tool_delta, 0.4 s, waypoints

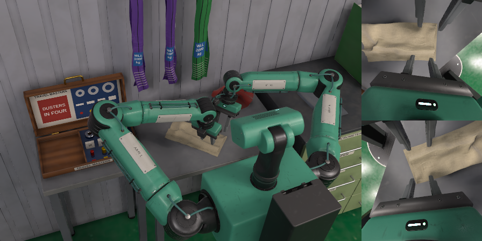R 202 1217 1206, -15 96 -25, -83 1 55, 38. L 145 1216 1132, 14 97 21, 83 1 -56, 38. Base. Camera 1282, 2 70 71, 100 -3 0

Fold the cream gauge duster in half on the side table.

R494503537505504482500 L501514537504504482500 B500500500
